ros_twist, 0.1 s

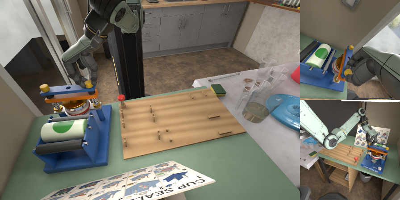R 387 -446 1033, 0 0 -100, -69 -73 0, 15, tips 15 37 148, 31 71 150, 8 72 149, -13 51 68. Camera 850 -519 1328, -57 44 -69, 62 79 -1

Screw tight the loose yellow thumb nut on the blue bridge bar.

twist: {linear: {x: 0.000, y: 0.000, z: 0.000}, angular: {x: -0.02, y: -0.01, z: 0.06}}
gripper: {position: 0.000}
thumb: {thumb_x: -0.049, thumb_y: -0.130, thumb_z: 0.050}
index: {index_x: 0.013, index_y: 0.065, index_z: 0.025}
middle: {middle_x: 0.002, middle_y: 0.053, middle_z: 0.024}
ring: {ring_x: 0.000, ring_y: 0.000, ring_z: 0.000}
